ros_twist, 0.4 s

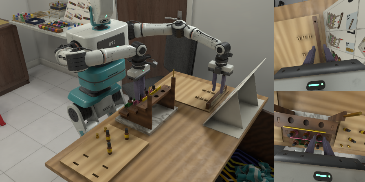R 406 -74 159, 0 0 -100, 8 -100 0, 29. L 619 367 72, 0 0 -100, 100 7 0, 36. Base. Camera 1242 -1005 922, -58 64 -51, 75 66 -3

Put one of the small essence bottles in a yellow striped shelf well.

right_twist: {linear: {x: 0.001, y: -0.003, z: 0.033}, angular: {x: 0.00, y: 0.00, z: 0.00}}
right_gripper: {position: 0.035}
left_twist: {linear: {x: 0.000, y: 0.000, z: 0.000}, angular: {x: 0.00, y: 0.00, z: 0.00}}
left_gripper: {position: 0.036}
cmd_vel: {linear: {x: 0.000, y: 0.000}, angular: {z: 0.000}}
